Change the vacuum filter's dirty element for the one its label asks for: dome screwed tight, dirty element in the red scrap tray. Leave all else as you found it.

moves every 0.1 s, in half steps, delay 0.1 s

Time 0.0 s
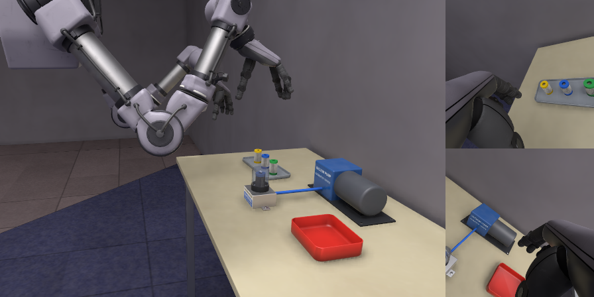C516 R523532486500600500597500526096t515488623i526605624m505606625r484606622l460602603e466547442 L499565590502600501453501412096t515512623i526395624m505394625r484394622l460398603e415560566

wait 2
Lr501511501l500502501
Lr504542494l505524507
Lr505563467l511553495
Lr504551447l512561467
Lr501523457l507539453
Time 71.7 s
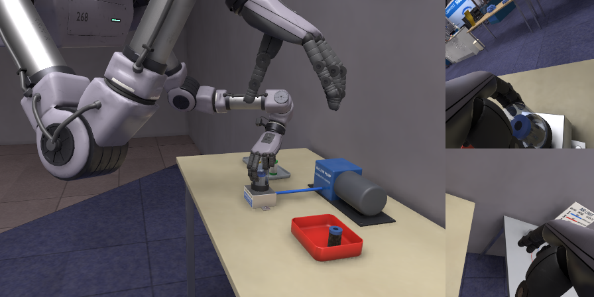C516 R523519383500600500597500474096t515488623i526605624m505606625r484606622l460602603e452534374 L529602529500600500558500581054t513488624i524419625m505420625r488457555l472460551e468541548

Lm500496500
Lt501502500r500502504l500501503
L500500500500492500500r500501505l501502505
L500500500500470500500r500500506l501502506
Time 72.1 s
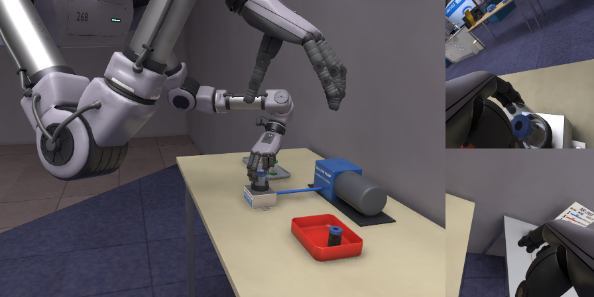C516 R523519383500600500597500474096t515488623i526605624m505606625r484606622l460602603e452534374 L529602529500600500558500581061t514491625i524415625m505415625r488458556l472460551e468541548

L499500502500444500500t501500500r500501506l500501505
L499500502501418498500r500501505
L500500500501400498500r500502504l500500502
L498500499498394499500
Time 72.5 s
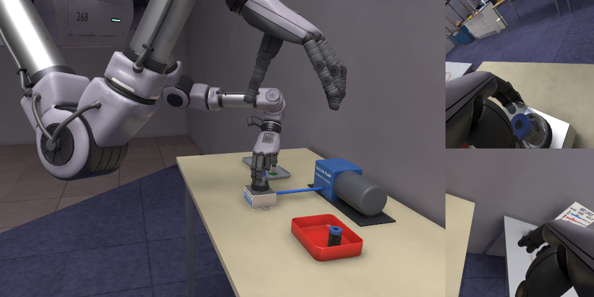C516 R523519383500600501597500474096t515488623i526605624m505606625r484606622l460602603e452534374 L529602529500600501526499597061t515491624i524415625m505415625r489459564l473462558e460539557

L500500500498392499500l500500501
L500498500499392497500
L501498498499390497500
L499500497499390497500
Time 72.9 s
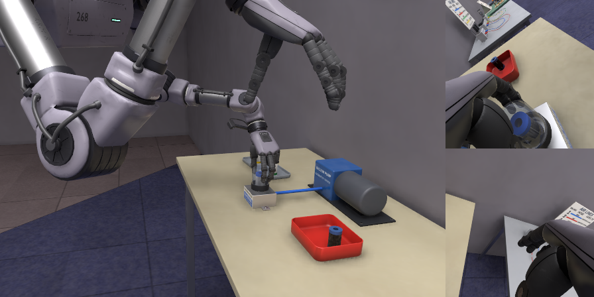C516 R523519383500600501597500474096t515488623i526605624m505606625r484606622l460602603e452534374 L529602530499600501453498588061t515492624i524415625m505415625r489460566l473462559e443536566

L499500497499392497500
L500500496501390496500
L501498498503390497500
L501498498503390499500
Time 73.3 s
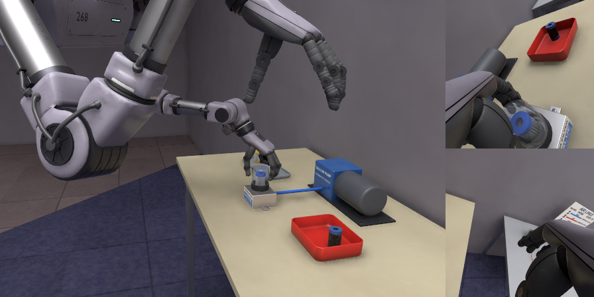C516 R523519383500600501597500474096t515488623i526605624m505606625r484606622l460602603e452534374 L529602529499600499405499532061t515492624i524415625m505415625r489460566l473462559e428543554

L503498499503392499500
L501500498503392499500
L501500498503392499500
L501500498503392499500
